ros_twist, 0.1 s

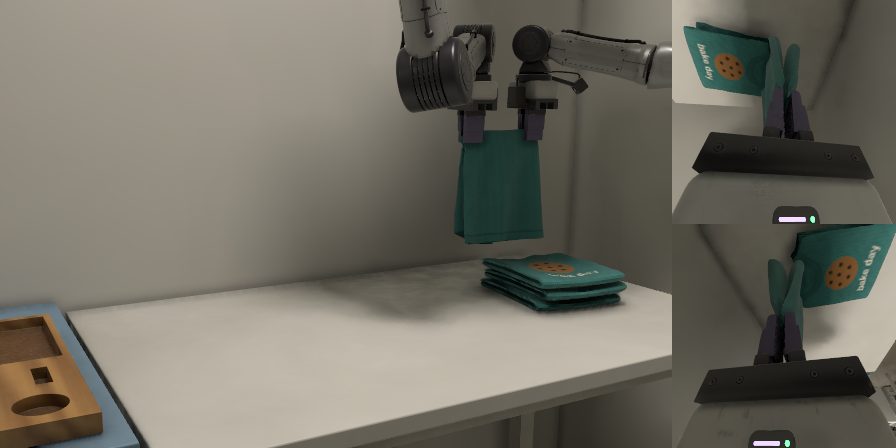R 228 -196 292, 0 0 -100, -100 7 0, 7. L 237 -59 290, 0 0 -100, 100 -7 0, 7. Base. Camera -984 816 385, 89 -43 -18, -43 -90 0

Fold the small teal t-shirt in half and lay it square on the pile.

right_twist: {linear: {x: -0.002, y: -0.045, z: -0.037}, angular: {x: 0.00, y: 0.00, z: 0.00}}
right_gripper: {position: 0.005}
left_twist: {linear: {x: 0.002, y: -0.047, z: -0.039}, angular: {x: 0.00, y: 0.00, z: 0.00}}
left_gripper: {position: 0.004}
cmd_vel: {linear: {x: 0.000, y: 0.000}, angular: {z: 0.00}}
